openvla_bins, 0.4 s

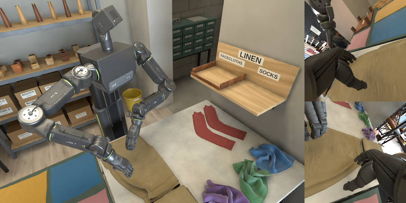R -147 338 899, -5 80 60, 99 14 -10, 67, tips 12 -1 105, 18 79 106, 3 79 105, -11 80 102, -24 80 90. L -116 240 1034, 1 89 46, 38 -43 82, 67, tips 13 1 104, 18 -79 106, 3 -79 105, -11 -80 102, -23 -79 90. Base. Camera 907, -8 -81 -58

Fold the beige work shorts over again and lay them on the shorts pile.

111 127 150 127 164 144 223 128 127 128 128 130 128 128 130 128 128 129 128 128 129 127 156 129 142 134 90 101 224 128 129 128 128 126 128 128 128 128 128 128 128 128 127 127 128 128 128
